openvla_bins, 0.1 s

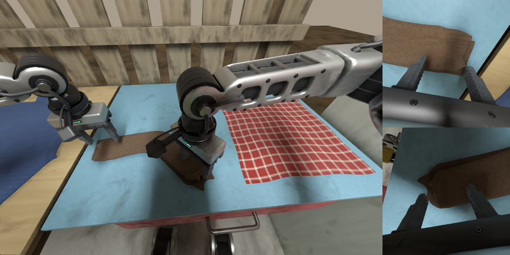R 11 95 346, 0 70 72, -72 -50 49, 65. L -272 34 403, -2 62 78, -98 14 -14, 65. Base. Head 3 46. Camera 504, 0 -70 -72

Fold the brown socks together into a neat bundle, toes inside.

133 115 118 128 130 131 152 134 119 114 128 132 132 150 128 128 128 128 128
